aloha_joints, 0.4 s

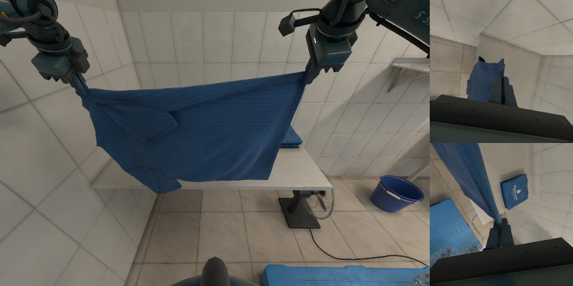R joints 113 42 -76 93 -105 104 -40, 545 -244 1303, 55 -17 -82, 83 -3 56, 4. L joints 124 51 -101 80 -98 93 -64, 568 385 1267, 42 26 -87, 91 -4 42, 3. Torso joints 458. Base. Head 0 36. Camera 117 0 1402, 81 0 -59, 0 -100 0
[2.160, 0.886, -1.768, 1.402, -1.702, 1.630, -1.110, 0.03, 1.965, 0.731, -1.333, 1.619, -1.832, 1.811, -0.698, 0.03, 0.458, 0.000, 0.000, 0.000, 0.001, 0.629]

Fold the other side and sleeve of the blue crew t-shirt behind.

[2.119, 0.899, -1.782, 1.424, -1.702, 1.615, -1.099, 0.01, 1.978, 0.718, -1.357, 1.571, -1.793, 1.817, -0.722, 0.02, 0.457, 0.000, 0.000, 0.000, 0.003, 0.629]
